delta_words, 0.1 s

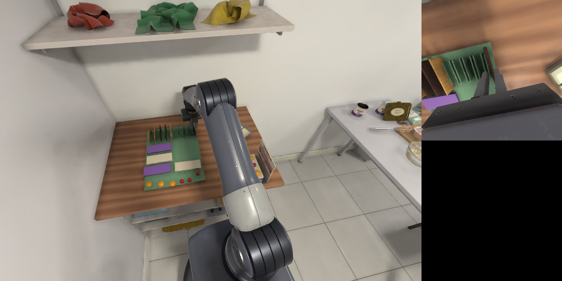R -91 677 674, -3 99 11, 96 0 26, 15. Base. Head -16 50. Camera 741, 0 77 64, 100 0 0

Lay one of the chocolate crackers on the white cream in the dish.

R down 10 tipaway 0 B500500500 E500500
